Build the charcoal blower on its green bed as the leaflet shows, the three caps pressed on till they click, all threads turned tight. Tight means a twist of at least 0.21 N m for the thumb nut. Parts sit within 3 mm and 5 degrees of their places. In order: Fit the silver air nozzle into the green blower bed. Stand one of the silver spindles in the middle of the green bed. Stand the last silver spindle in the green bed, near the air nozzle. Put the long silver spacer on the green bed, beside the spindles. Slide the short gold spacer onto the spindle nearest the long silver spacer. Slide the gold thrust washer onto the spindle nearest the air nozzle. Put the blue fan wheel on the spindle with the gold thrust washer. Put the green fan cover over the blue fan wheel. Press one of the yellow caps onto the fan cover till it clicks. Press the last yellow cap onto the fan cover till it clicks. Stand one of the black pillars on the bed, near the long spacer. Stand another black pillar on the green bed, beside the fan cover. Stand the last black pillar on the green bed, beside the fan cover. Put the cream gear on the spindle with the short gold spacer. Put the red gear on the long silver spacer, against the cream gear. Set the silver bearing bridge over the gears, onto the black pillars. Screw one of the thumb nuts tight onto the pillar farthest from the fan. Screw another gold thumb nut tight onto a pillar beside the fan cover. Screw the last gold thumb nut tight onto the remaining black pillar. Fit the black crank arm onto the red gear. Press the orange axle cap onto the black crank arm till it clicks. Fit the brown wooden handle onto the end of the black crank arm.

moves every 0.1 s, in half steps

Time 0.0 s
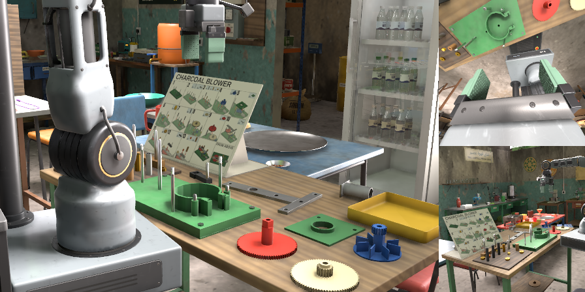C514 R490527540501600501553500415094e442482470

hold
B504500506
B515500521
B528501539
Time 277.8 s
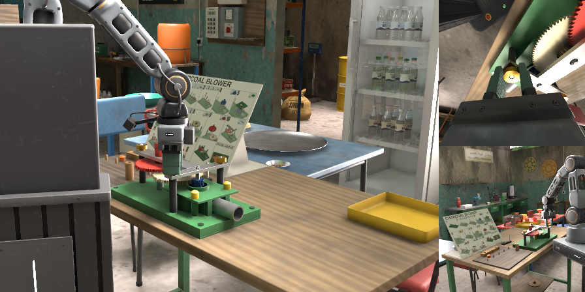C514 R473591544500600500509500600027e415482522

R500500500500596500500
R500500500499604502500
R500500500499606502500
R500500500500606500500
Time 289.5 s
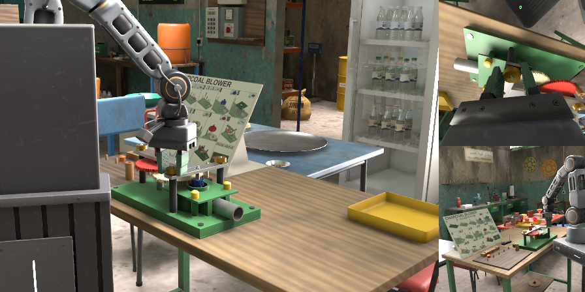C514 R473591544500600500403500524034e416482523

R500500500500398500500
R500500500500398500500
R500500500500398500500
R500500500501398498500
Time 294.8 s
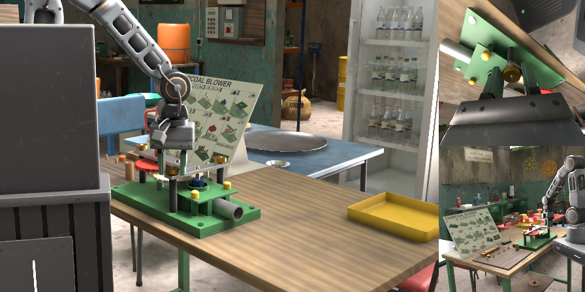C514 R473591544500600501400500500039e416482523

hold
hold
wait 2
R500500500500470500500
R500500500500442500500
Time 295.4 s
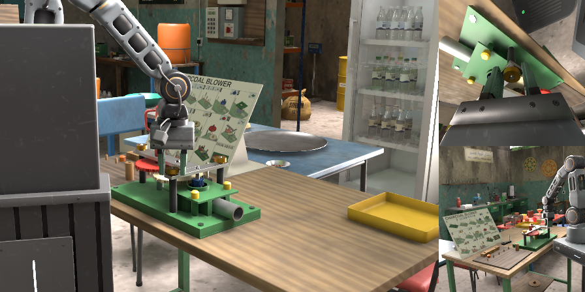C514 R473591544500600500400500491036e416482523

R500500500500432500500
R500500500500436500500
R500500500500462500500
R500500500500488500500
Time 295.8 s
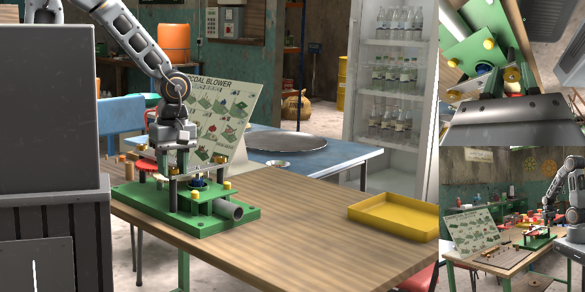C514 R473591544500600500413500450036e416482523

hold
R500500500500500500493
hold
hold
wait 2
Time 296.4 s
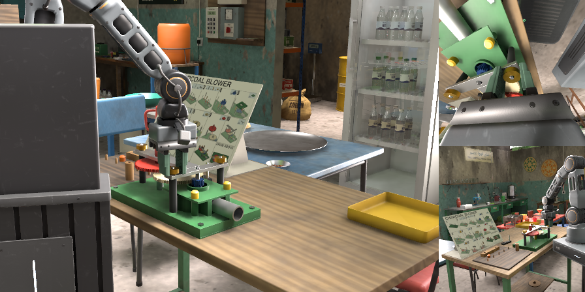C514 R473591544500600500414500449029e416482523

R500500500500500500493
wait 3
R500500500500500500493
hold
hold
R500500500500516500500
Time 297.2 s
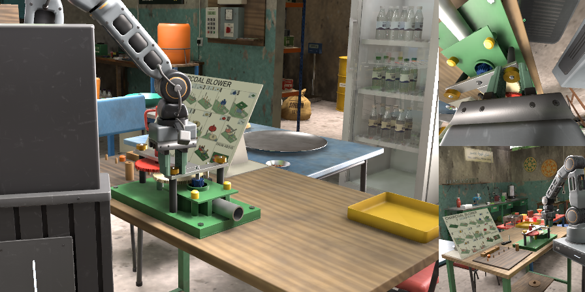C514 R473591544500600500414500449027e416482523

R500500500500528500500
R500500500500524500500
hold
hold
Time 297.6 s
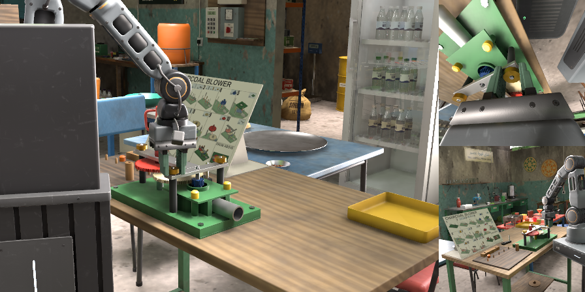C514 R473591544500600500408500461028e416482523

R500500500500504500510
R500500500500504500508
R500500500500502500500
hold
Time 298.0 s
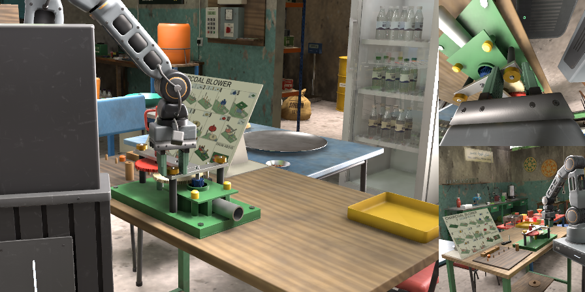C514 R473591544500600500408500462038e416482523

hold
hold
hold
hold
R500478500
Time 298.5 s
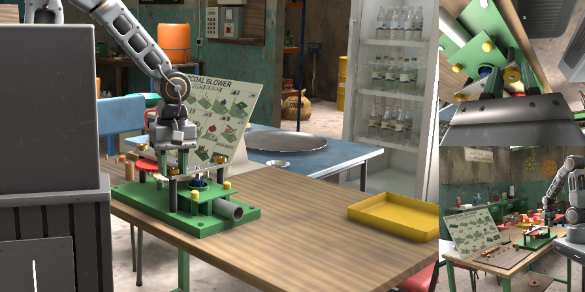C514 R473591544500600500408500462036e416482523

R502460508500500500510
R503464541500498500500
R507478578500496500500
R511494597500494500500
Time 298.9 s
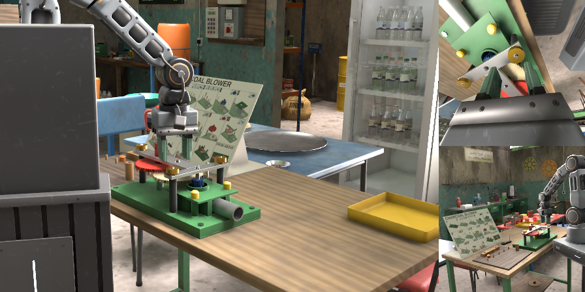C514 R474584553501600500408501461046e414482523

R510506602500494500500
R510516602500494500500
R510520602502492501500
R510522602502492501500
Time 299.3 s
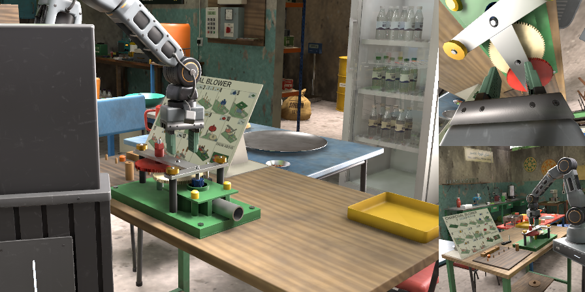C514 R476587576500600500410500456046e424484533

R510522602500492500500
R509522603500492500500
R509522603503492499500
R510522602503492499500
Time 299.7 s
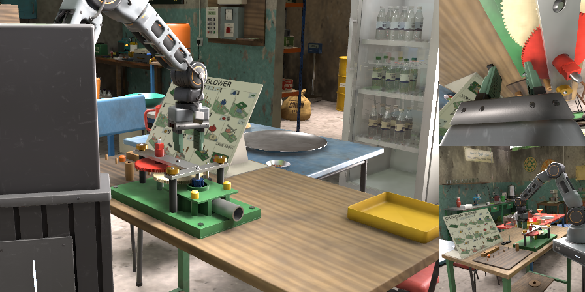C514 R478592598500600500413500450046e433491547

R510522602502492501500
R510524602500494500500
R510526599501494498500
R509530593503494499500
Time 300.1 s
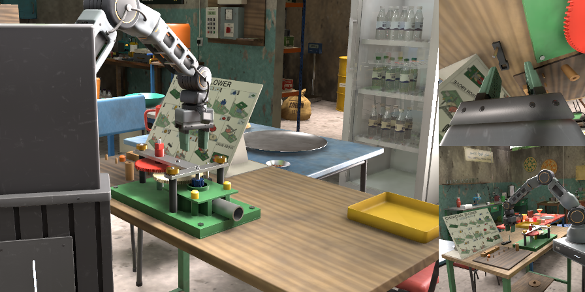C514 R480597621500600499416500446046e438501562

R508534583502494501500
R507536553
R504532522
R502518504
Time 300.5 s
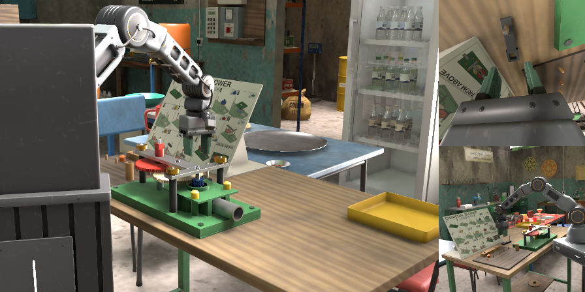C514 R481604633500600500417499444046e442511571

R500508500
hold
hold
hold
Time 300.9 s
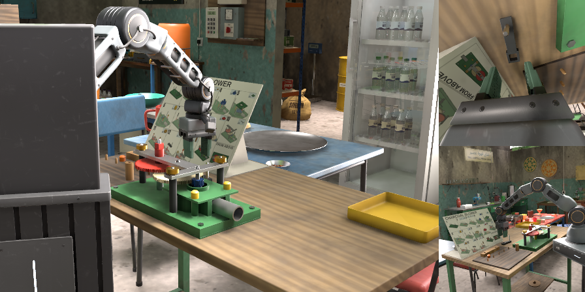C514 R481605633500600500417500444046e442511571

R497520498
R495544497
R497560498
R498564499
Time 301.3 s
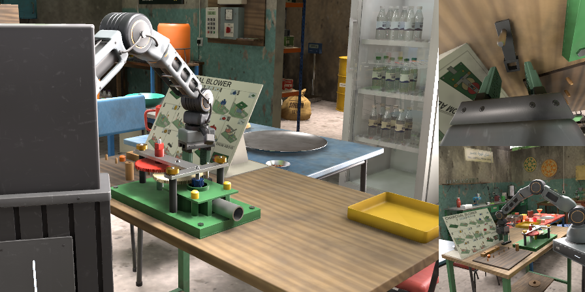C514 R481615632500600500417500444046e443514573

R500550500501500498500
R500530500
R498512499
hold
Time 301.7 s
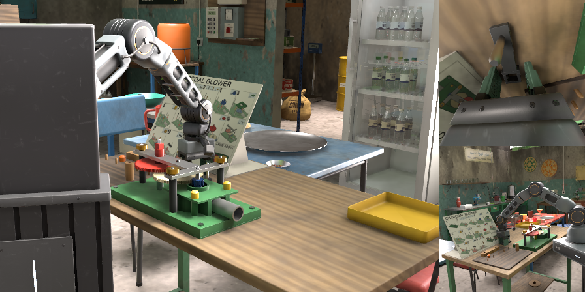C514 R480621632500600500417501444046e444518576

R500500500
R500500500500500500460
R500500500500500500460
R500500500500500500460
hold
R500500500500500500464
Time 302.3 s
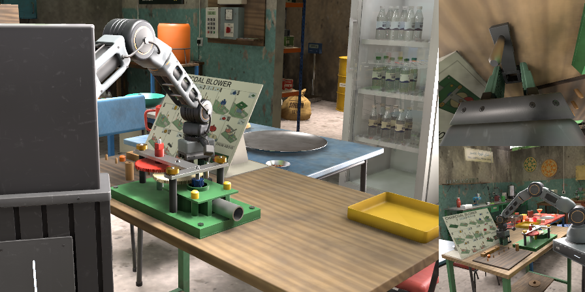C514 R480621632500600500417501444028e444518576

hold
hold
hold
R499480497
R497458493
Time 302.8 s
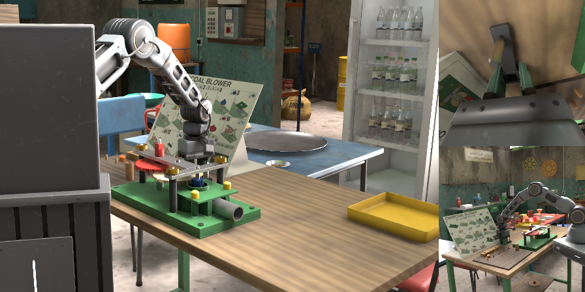C514 R480619632500600500417501444027e444517575

R492436480500496500500
R484424463500494500500
R477422448498494499500
R473426437497494501500
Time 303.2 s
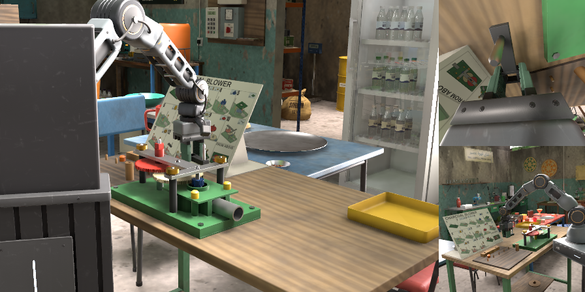C514 R477604624501600501419501441027e439504566

R471432429499492502500
R469438425500492500500
R467440424498492499500
R466442423497490501500
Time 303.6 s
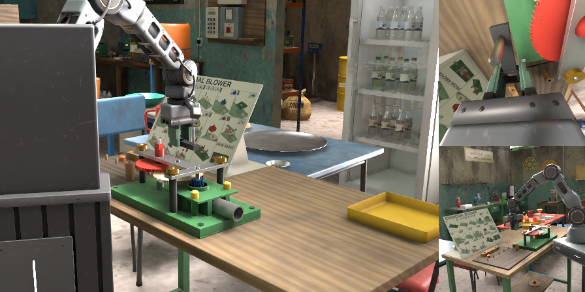C514 R470589608501600501423502436027e430491550

R467444421499492502500
R467446421500494500500
R467452424500494500500
R469462428497494501500
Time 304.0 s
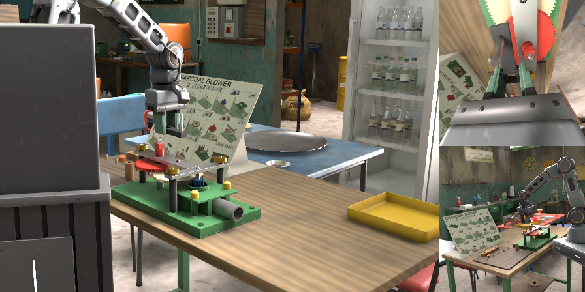C514 R463577591502600502427502432027e418483533

R480488452
R492512480
R499514494
R501506498
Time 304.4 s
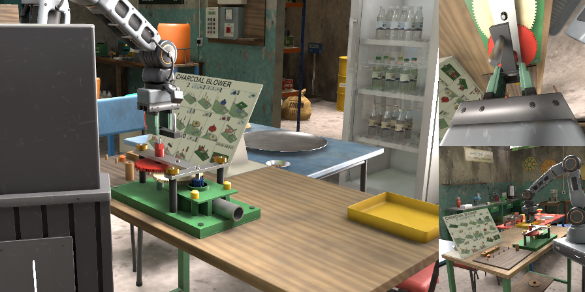C514 R461577585501600500428501431027e415482528

hold
hold
hold
hold
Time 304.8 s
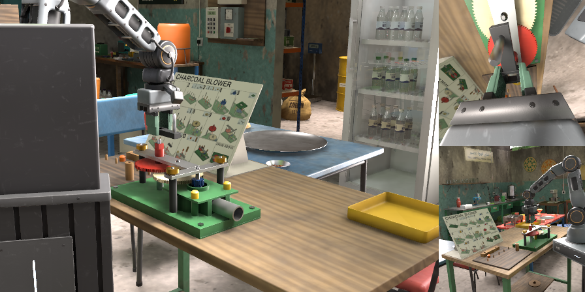C514 R461577584501600500428501431027e415482528

R497504501501498496500
R497508501501496491500
R496510499501496491500
R496512499501498491500
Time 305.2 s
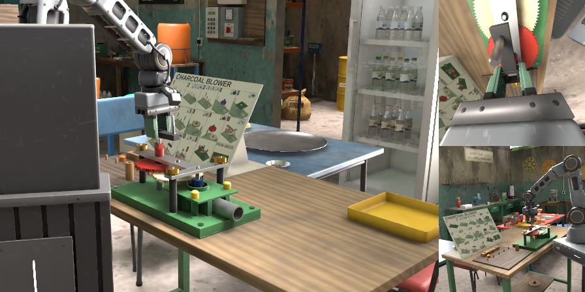C514 R460579584507600501430506429027e414482527

R500518500500498486500
R500522500499500484500
R499516502
R500510500
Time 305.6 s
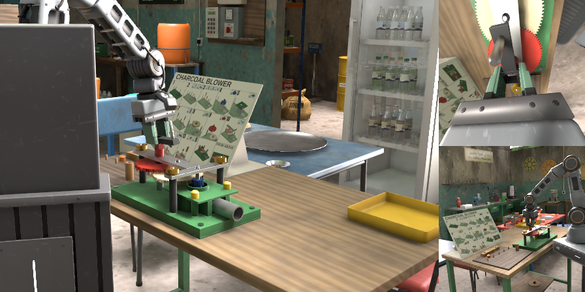C514 R460583585514599501430511429027e414482528

R506504499
R510502500
R507504500501500503500
R504504501501500506500
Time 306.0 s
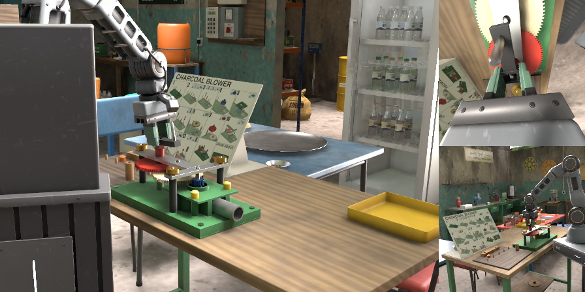C514 R461584584512599501430509429027e415483529

R503506502501500513500
R499508504502500518500
R498510503501500516500
R499510502502502508500
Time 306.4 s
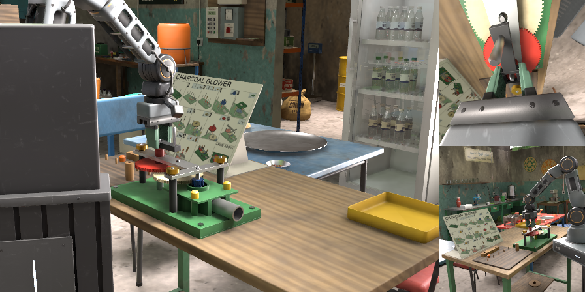C514 R460586584501600501429502429027e418483531

R499508502502504504500
R499504502
hold
R500502500
hold
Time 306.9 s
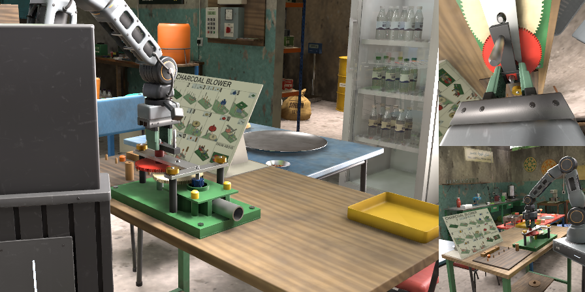C514 R460587584500600502428502430027e418483532

hold
R499500502499500502510
R499500502499500502508
hold
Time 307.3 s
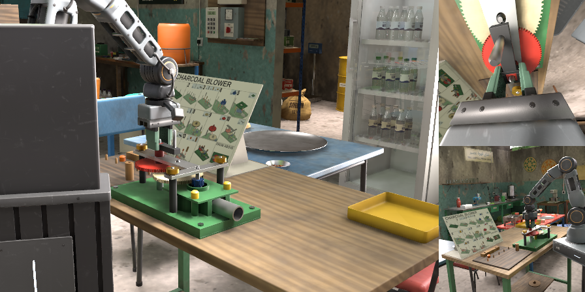C514 R460587584499600501428501430027e419483533

hold
hold
hold
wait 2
R501480498
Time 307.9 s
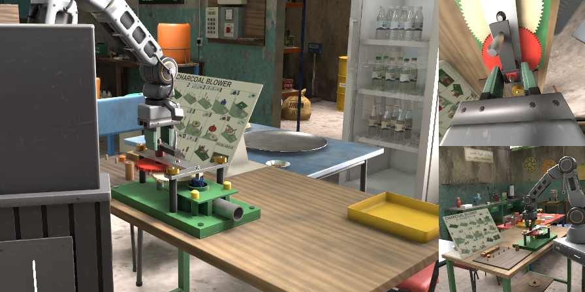C514 R460587585500600501428501430035e419483533

R498460503500498500503
R486454527500490500500
R472460556498478499500
R461486578498464499500
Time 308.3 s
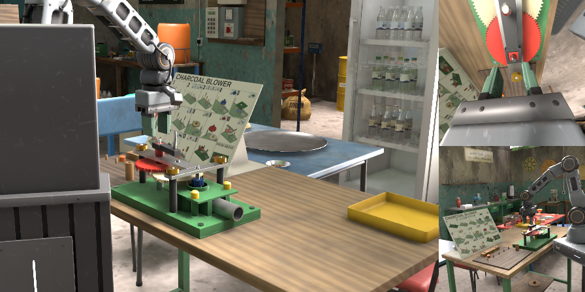C514 R457578591500600501434501425038e416483531

R456510589500456500500
R453526594502448501500
R453530594502444501500
R453532594500440500500
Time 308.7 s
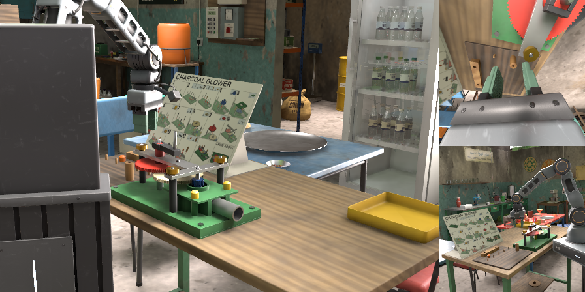C514 R447582611500600501468501405038e419486544

R453534594500438500500
R453534594501438503500
R454532592501436503500
R454534592502438501500
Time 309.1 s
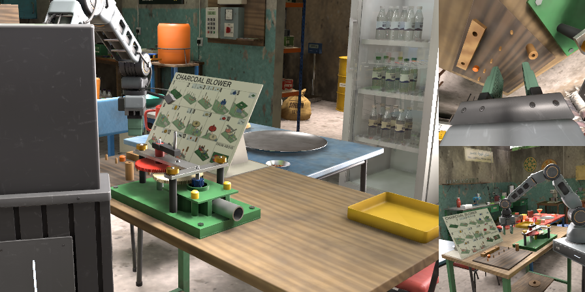C514 R436589631500600500515500401038e419494561

R453534594503440499500
R453534594502444501500
R454536592500448500500
R457542587500454500500
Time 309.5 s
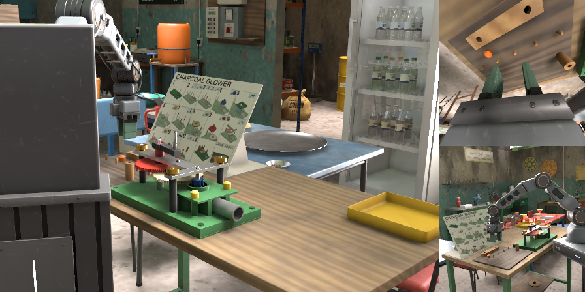C514 R425596652500600499555499417038e416507577

R461546578502462501500
R476542549502478501500
R491534520
R499520504
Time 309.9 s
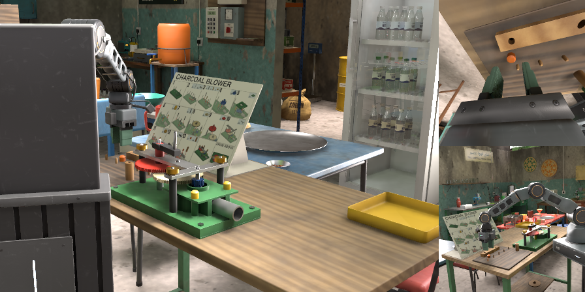C514 R419605663500600499570499428038e413519587

R501510503
hold
hold
hold
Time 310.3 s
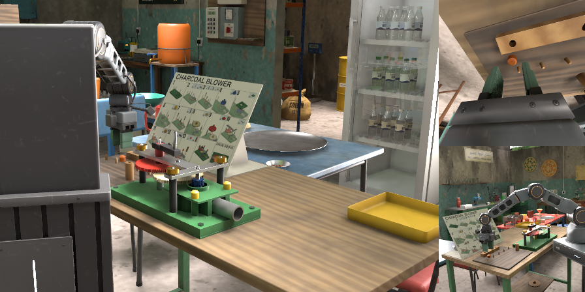C514 R419606663500600500569500428038e414520587

R500516500
R502534501
R502546501
R502548501
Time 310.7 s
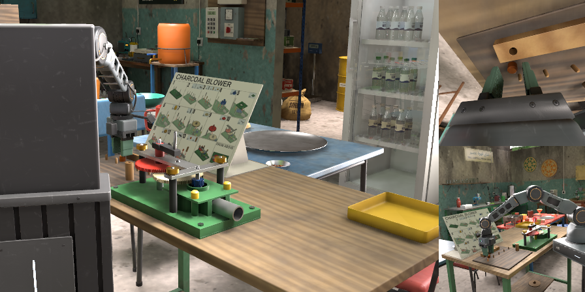C514 R420614664500600500569500428038e414523589

R500536500
R500522500503500499500
hold
R500502500500500500500
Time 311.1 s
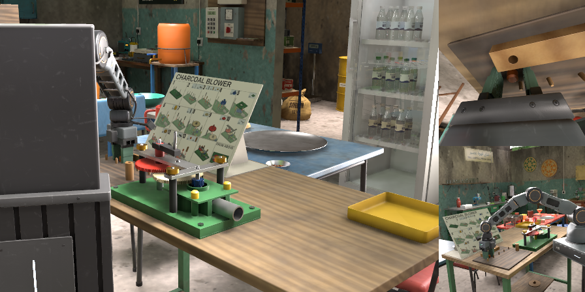C514 R420618663500600501569500428038e414525590

hold
R500500500500500500462
hold
hold
hold
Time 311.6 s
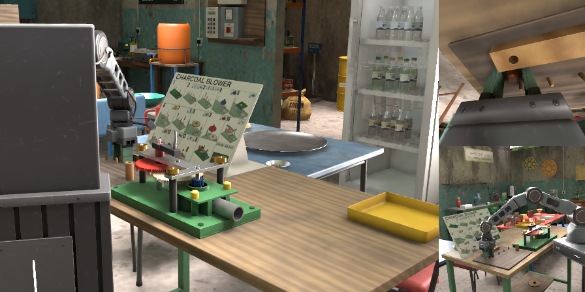C514 R420618664500600500569500428031e414525590

hold
hold
hold
hold
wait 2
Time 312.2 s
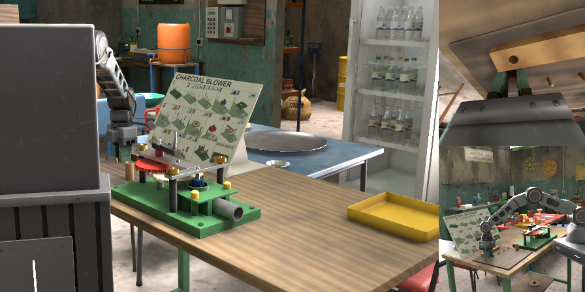C514 R420618664500600500569500428019e414525590

R502480497
R506456487
R519442462
R531438437
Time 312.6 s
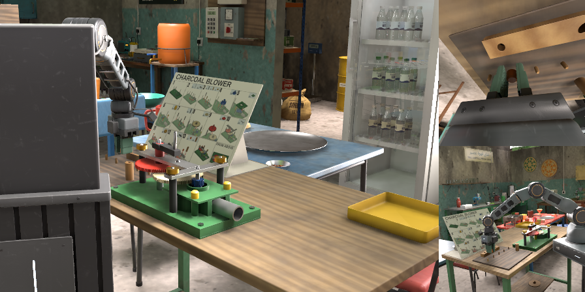C514 R423609658500600501569501428019e415518586

R539442422
R542448415
R544454411
R545456410
